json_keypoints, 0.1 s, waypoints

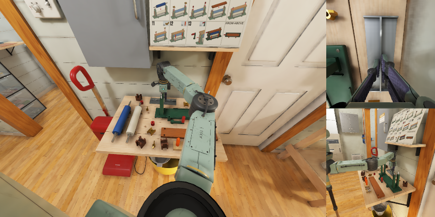R 838 260 22, 0 0 -100, 96 27 0, 3. Base. Head 21 43. Camera 233 30 540, 68 26 -69, 36 -93 0
{"arm": {"points": [837.4, 259.5, 141.9, 826.5, 256.5, 21.8, 849.1, 262.9, 21.9]}, "base": [0.0, 0.0, 0.000], "head": [0.369, 0.758]}

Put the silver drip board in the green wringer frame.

{"arm": {"points": [838.5, 256.3, 157.8, 828.5, 253.6, 37.8, 847.9, 259.0, 37.8]}, "base": [0.1, 0.4, -0.001], "head": [0.367, 0.756]}
